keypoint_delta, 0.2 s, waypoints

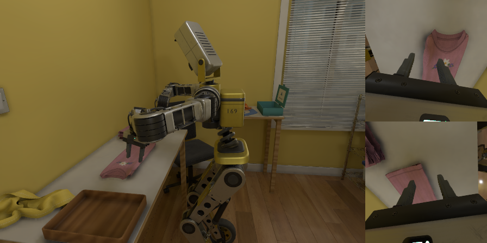R -164 416 1140, -23 97 5, 92 23 -33, 52. L -235 416 847, -21 98 5, -92 -21 33, 53. Base. Camera 1302, -1 29 96, 100 4 0

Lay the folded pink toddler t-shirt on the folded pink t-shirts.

R490499483508502510501498491 L482499520511504509503499490 B500500500
